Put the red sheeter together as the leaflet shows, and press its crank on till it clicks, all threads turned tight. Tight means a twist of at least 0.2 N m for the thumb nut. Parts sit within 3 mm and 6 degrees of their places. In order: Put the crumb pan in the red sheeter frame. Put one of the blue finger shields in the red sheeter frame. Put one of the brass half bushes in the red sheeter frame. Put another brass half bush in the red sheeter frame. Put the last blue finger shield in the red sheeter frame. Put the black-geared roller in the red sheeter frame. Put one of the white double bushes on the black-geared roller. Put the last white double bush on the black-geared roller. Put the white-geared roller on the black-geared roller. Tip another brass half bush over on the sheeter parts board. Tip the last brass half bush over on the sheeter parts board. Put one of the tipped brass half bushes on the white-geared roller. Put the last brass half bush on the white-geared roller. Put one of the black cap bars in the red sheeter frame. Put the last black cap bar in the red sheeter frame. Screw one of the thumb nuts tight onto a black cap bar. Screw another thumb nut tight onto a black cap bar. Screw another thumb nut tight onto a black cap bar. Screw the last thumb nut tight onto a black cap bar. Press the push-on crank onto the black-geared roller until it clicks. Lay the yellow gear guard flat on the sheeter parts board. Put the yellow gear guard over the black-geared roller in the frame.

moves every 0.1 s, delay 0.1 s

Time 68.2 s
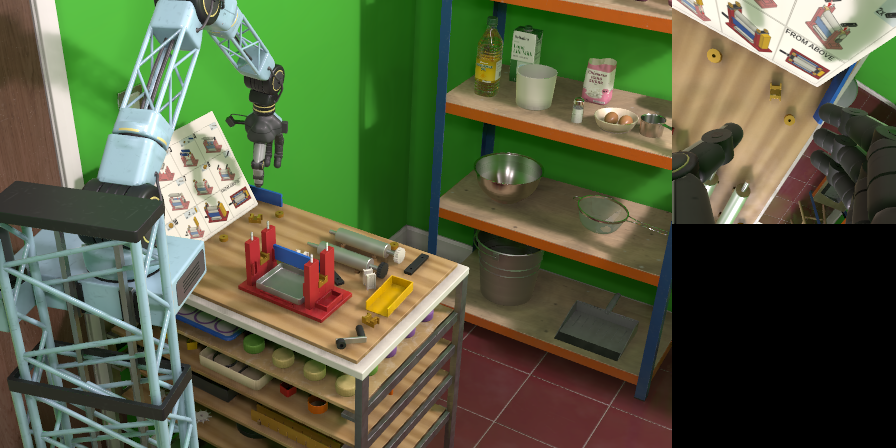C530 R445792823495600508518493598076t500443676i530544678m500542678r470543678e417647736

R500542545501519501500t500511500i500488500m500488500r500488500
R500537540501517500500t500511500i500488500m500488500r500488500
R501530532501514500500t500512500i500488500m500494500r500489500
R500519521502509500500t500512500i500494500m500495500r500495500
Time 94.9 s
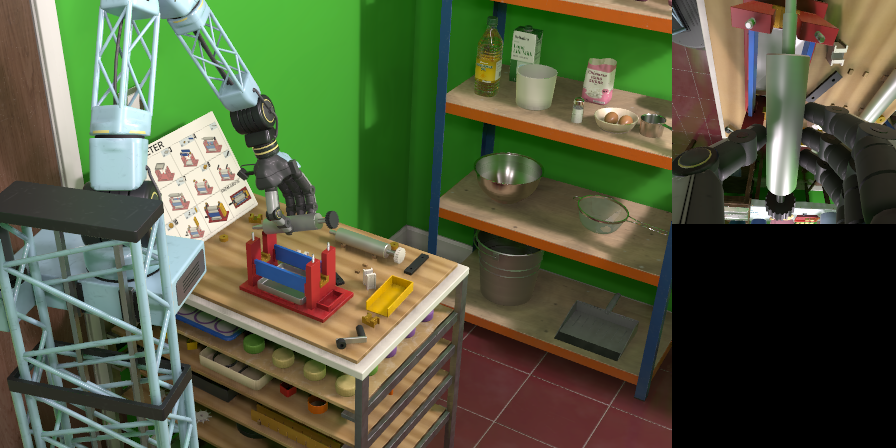C530 R470781734532594487544497590034t500470676i530528678m500528678r470528678e397618707

R500511499
hold
hold
hold
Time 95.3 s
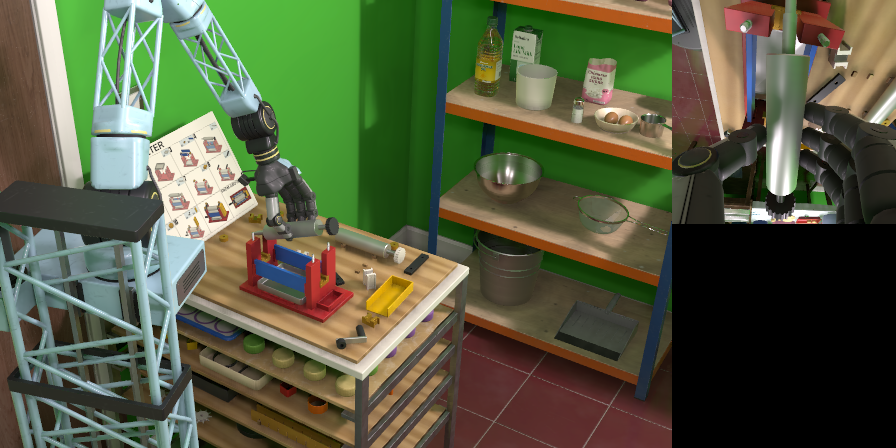C530 R470785733532594487545497589034t500470676i530528678m500528678r470528678e398621711

hold
R499503500
R499509500
R500516500
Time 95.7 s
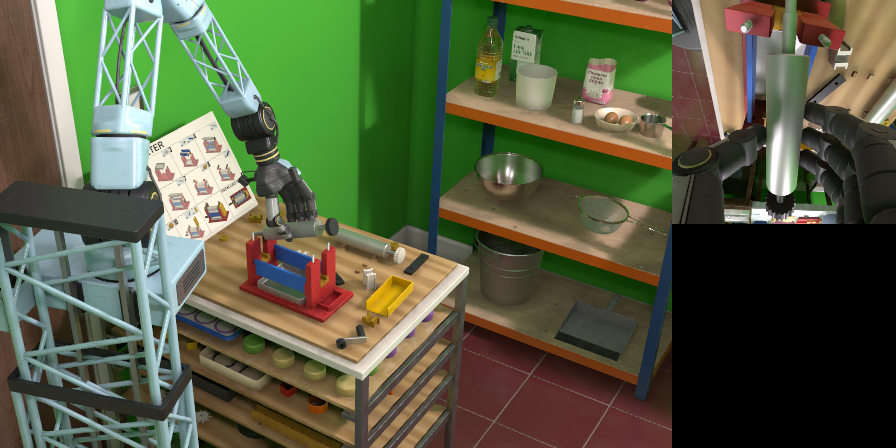C530 R469786733532594487545497589034t500470676i530528678m500528678r470528678e398621711

R500518501
R500520500
R499519500
R500517500
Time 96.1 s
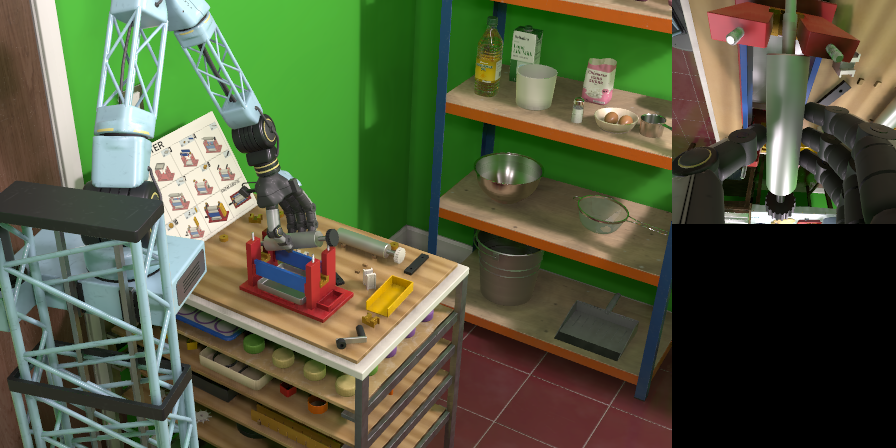C530 R470795733532594486545498589034t500470676i530528678m500528678r470528678e399626718

R500513500
R500506500
R499501500
R499498500
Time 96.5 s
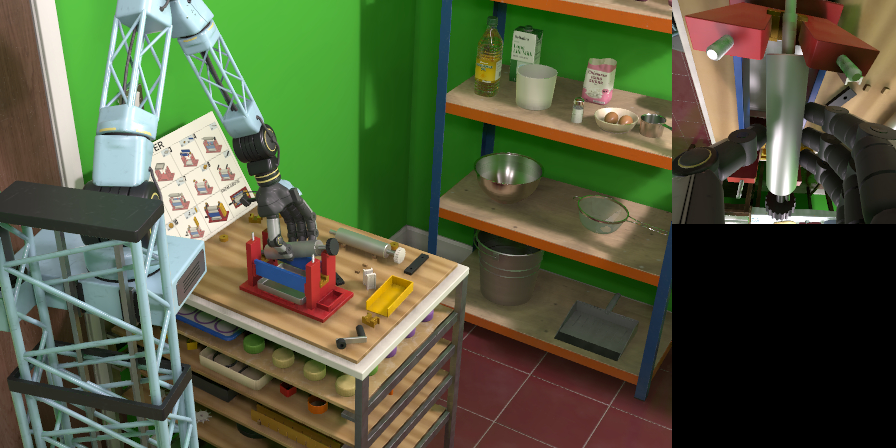C530 R470800733532594486545498589034t500470676i530528678m500528678r470528678e401631724

hold
hold
R500500500500500499500
R500502500
R499504500
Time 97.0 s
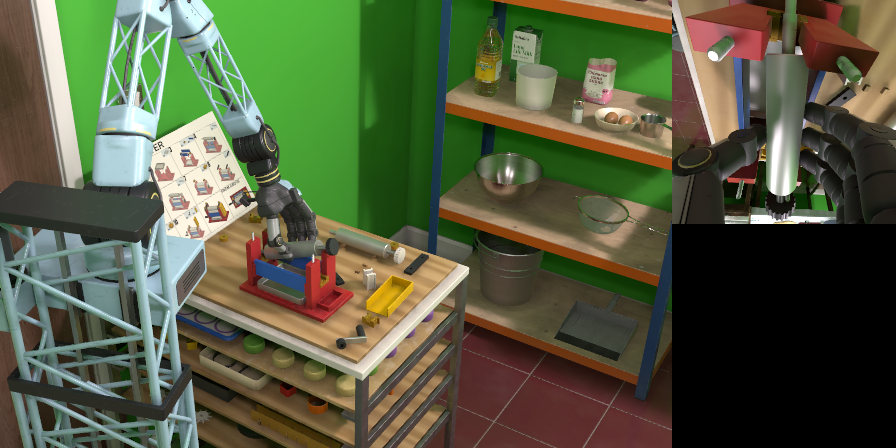C530 R470800733532594487545497589034t500470676i530528678m500528678r470528678e400631724

R500503500
R500502500
Rt500520493i500489497m500489497r500490497
hold
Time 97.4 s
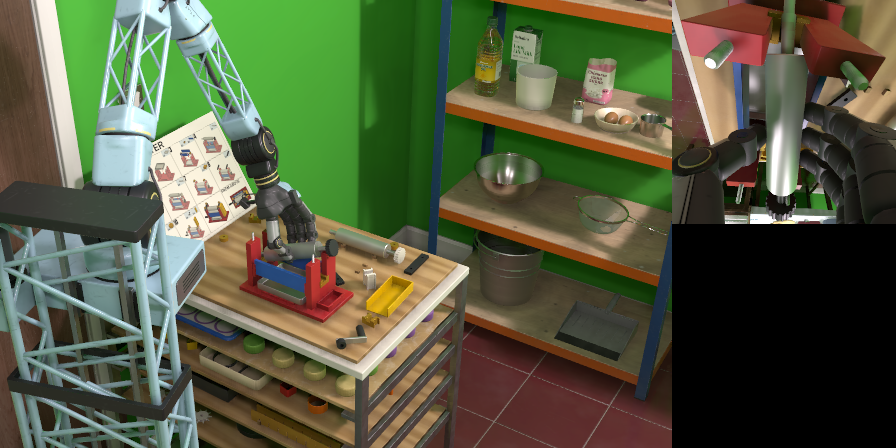C530 R469801733533594487545497589034t500470676i530527678m500528678r470528678e400632725

hold
R501503500t500510497i500494499m500494499r500495499
Rt500500501i500499500m500499500r500499500
Rt500499500i500501500m500501500r500501500
hold
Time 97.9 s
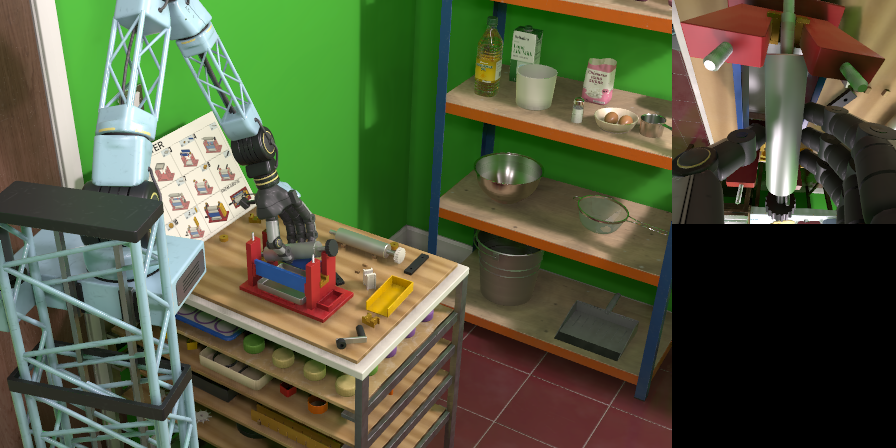C530 R469801733533594487545497589036t500468676i530527678m500528678r470528678e400632725

Rt500500499i500502500m500502500r500502500
Ri500503501m500502500
Rt500496500i500508501m500505500r500505500
Rt500493500i500513501m500507500r500507500
Rt500492500i500514501r500505500
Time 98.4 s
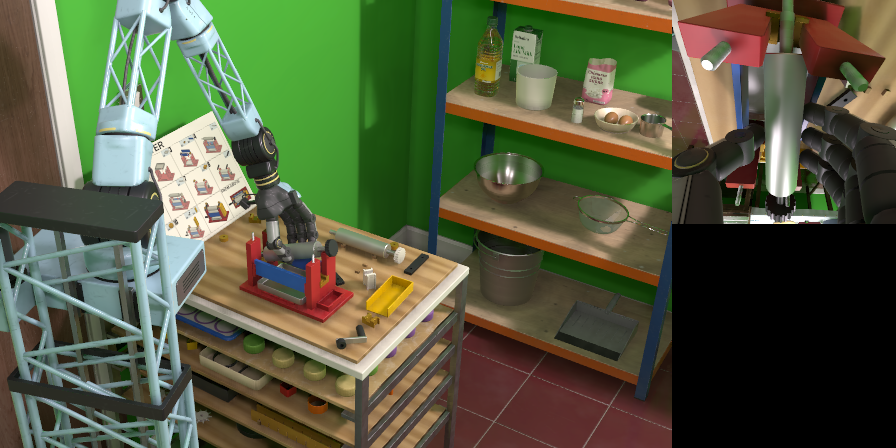C530 R469801733533594487545497589041t500467676i530527677m500531678r470531678e400632725

Rt500496500i500515502r500503500
Ri500515502
Ri500516502
Ri500517503
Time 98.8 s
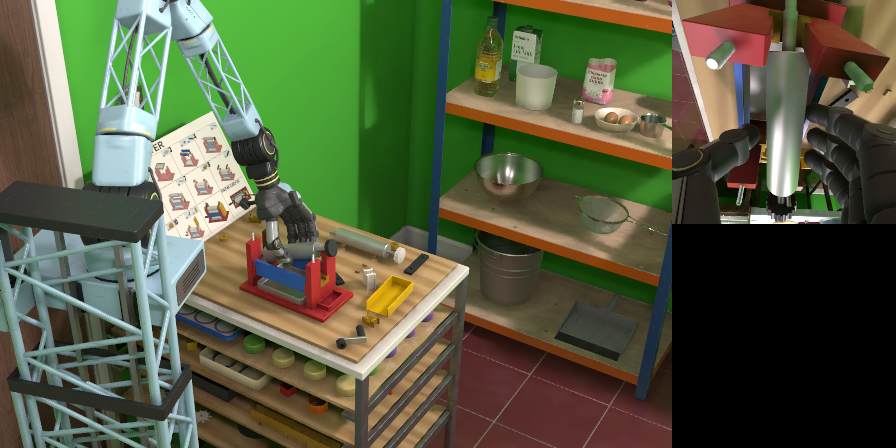C530 R469801733532594487545497589052t500461676i530531676m500536679r470536678e400632725

Ri500510502
Ri500496500
Ri500491499
hold
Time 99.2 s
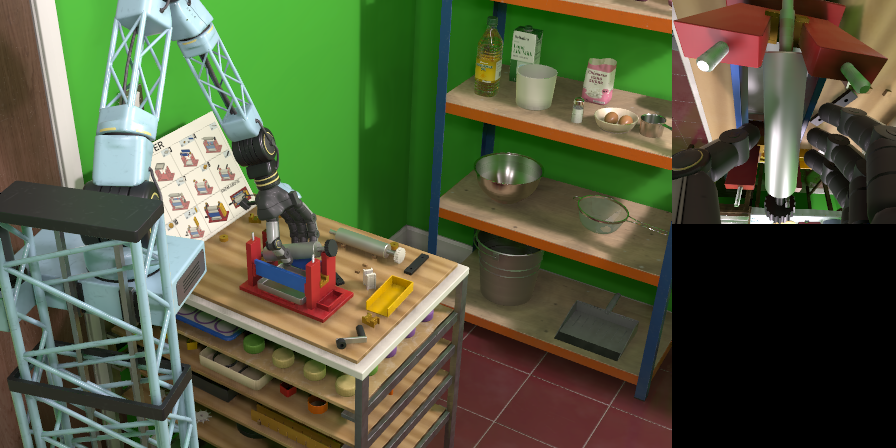C530 R470802733533594487545497589052t500461676i530545679m500537679r470536678e400632726

hold
R500489500i500498500
R500478499
R500471499
